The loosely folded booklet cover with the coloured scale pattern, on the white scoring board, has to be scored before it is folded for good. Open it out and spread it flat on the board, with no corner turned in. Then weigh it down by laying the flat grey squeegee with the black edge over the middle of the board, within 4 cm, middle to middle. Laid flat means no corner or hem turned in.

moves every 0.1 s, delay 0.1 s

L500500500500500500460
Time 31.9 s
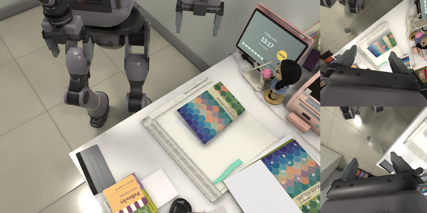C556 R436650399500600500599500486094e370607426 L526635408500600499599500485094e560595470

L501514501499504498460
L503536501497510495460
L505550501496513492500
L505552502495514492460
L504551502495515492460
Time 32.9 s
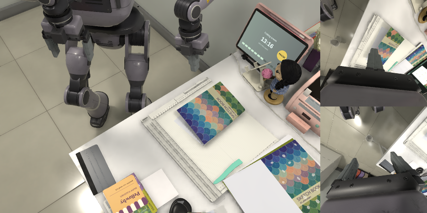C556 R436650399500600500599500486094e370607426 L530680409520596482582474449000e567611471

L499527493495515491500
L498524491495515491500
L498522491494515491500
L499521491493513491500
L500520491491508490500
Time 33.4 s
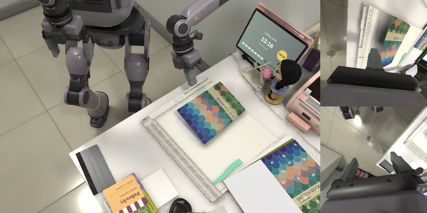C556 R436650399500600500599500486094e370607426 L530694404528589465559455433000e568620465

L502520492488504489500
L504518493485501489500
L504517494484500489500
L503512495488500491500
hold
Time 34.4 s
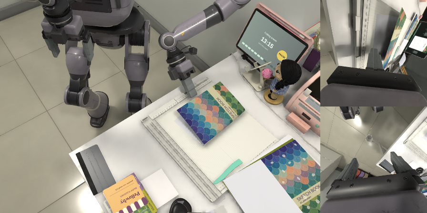C556 R436650399500600500599500486094e370607426 L532705400544569443542428445000e568643462

L517504479495500497500
L516503480
L511504485
L505508493
L501507498
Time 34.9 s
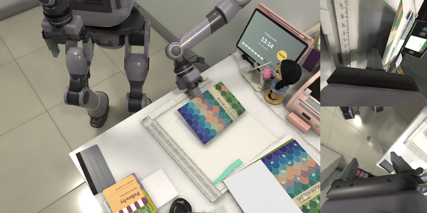C556 R436650399500600500599500486094e370607426 L539707390547564439540424449000e568643462

hold
L500505501501500500500
hold
L500505501501500500535
L501505500503500501500
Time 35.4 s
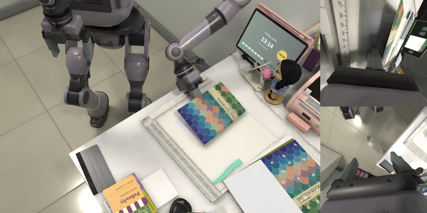C556 R436650399500600500599500486094e370607426 L539708390547563439539423450000e567645462

L501504500505500503540
L501502499507500505540
L500502498508501506540
L499509500510501507540
L501509497511501508540
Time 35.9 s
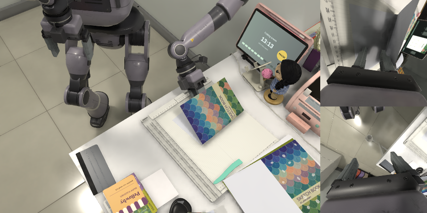C556 R436650399500600500599500486094e370607426 L540703388544569442542427446048e568640462

L501512497514501509537
L502514495515501510500
L503516494515501511500
L505513490514501510500
L504512490514501510500
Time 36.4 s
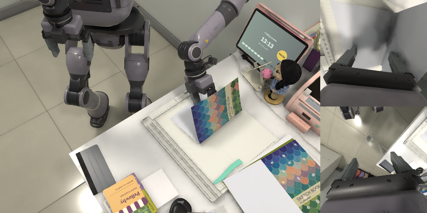C556 R436650399500600500599500486094e370607425 L542702384530586459551449431092e568636461

L503512492514500510500
L500512495514500510500
L498512496514501510500
L497512497515501510500
L496512499515500510500
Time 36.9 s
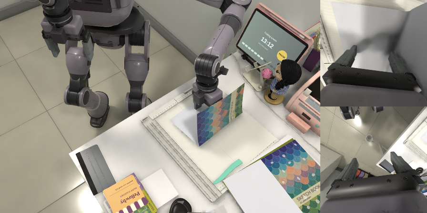C556 R436650399500600500599500486094e370607426 L542707380511598484557481420094e565647456

L495509500514500509500
L495504500512501508460
L496501499508501506490
L496501500504501503490
L498503498502501501490
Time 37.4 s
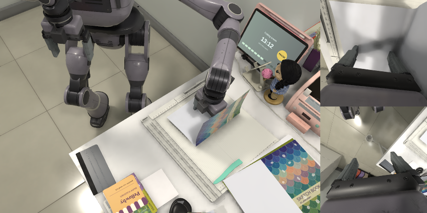C556 R436650399500600500599500486094e370607426 L540708379496600505557506418072e559656447

L501503494501501500490
L502504491501501500490
L502504490501501500490
L502504491500501500490
L502504492500501500490
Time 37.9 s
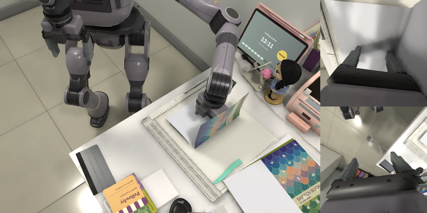C556 R436650399500600500599500486094e370607426 L541708375496600505556506417073e557658444

L500504494500501499490
L499504496500501499490
L499504498500501500490
L499504500501501500490
L499504501501500500490
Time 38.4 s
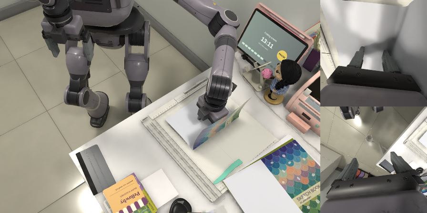C556 R436650399500600500599500486094e370607426 L541709373497600503555504417052e555658442

L499504501501500500490
L499503501501500501490
L499503501501501501490
L499503501501501500490
L499503501501500500490
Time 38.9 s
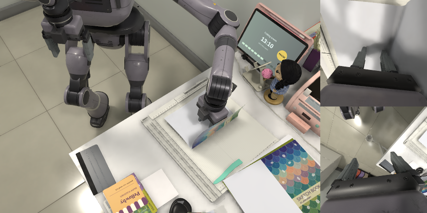C556 R436650399500600500599500486094e370607426 L541709373497600503555504416042e555658442

hold
L499503501501500500490
L499503501501500500490
L499503501501500500503
hold
hold
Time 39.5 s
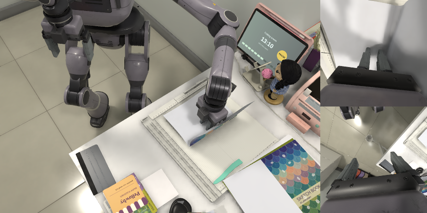C556 R436650399500600500599500486094e370607426 L541709373498600504555504417023e555658441

L500503501494501496500
L501503500488501492540
L501502501485500490540
L500502501486500490540
L501504500490500493534
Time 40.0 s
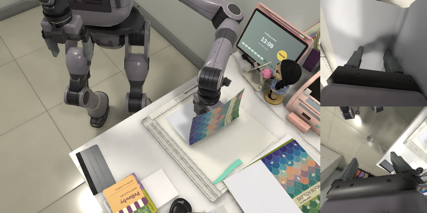C556 R436650399500600500599500486094e370607426 L540708373509599486554484418065e559656447

L503506497493500496500
L507507492496500497500
L510506487
L512506484501500499500
L511507484504500501500
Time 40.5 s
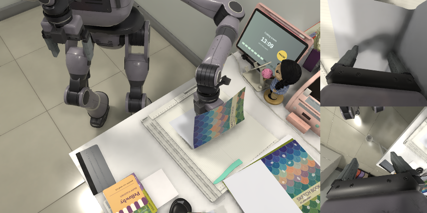C556 R436650399500600500599500486094e370607426 L543706369512597480553477419087e560655449

L508508489507500504500
L505509494509500505500
L503510497510500505500
L502510499509500505500
L501508499505500503500
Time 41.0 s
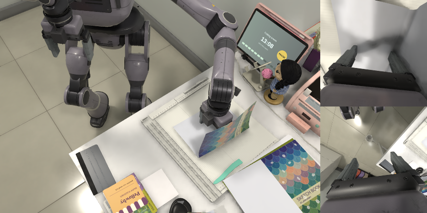C556 R436650399500600500599500486094e370607426 L545709365502600497555497416092e553659439

L501505500
hold
hold
hold
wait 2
L501502500506500503500
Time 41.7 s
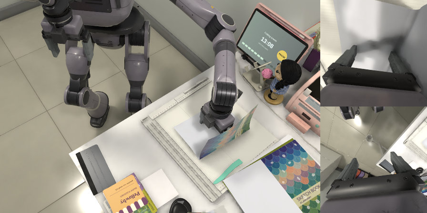C556 R436650399500600500599500486094e370607426 L545709365500600499555500416093e552659437

L501499500510500505490
L501501500507500504490
L500503501503500501490
hold
L500504501502500500490
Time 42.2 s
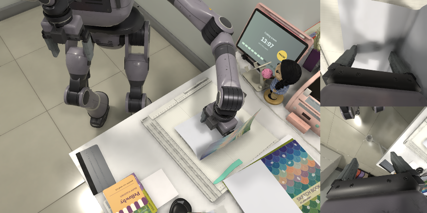C556 R436650399500600500599500486094e370607426 L546708365495600507554509417089e549658433

L500503502502500501490
L500503502501500501490
L500503501501500500490
L500503501501500500490
L500503501501500500490
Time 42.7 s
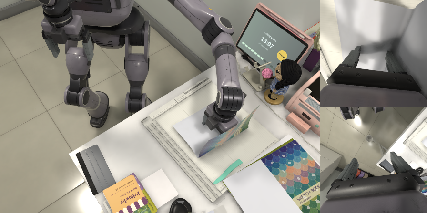C556 R436650399500600500599500486094e370607426 L546708365495600508554509417073e549658433

L500503501501500501490
L500503502501500501490
L500503501501500500490
L500502501501500500490
L500502501501500500490
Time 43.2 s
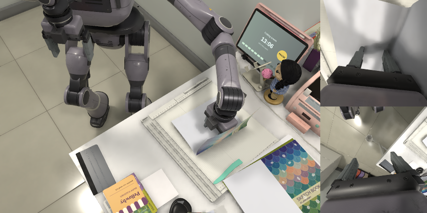C556 R436650399500600500599500486094e370607426 L546708365494600508554509417054e549658433

L500502501501500500490
L500502501501500500490
L500502501501500500490
L500502501501500500490
L500502501501500500490
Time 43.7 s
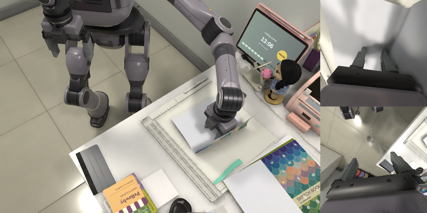C556 R436650399500600500599500486094e370607426 L546709365494600508554510417037e548658433

hold
hold
hold
L500501500500500500503
hold
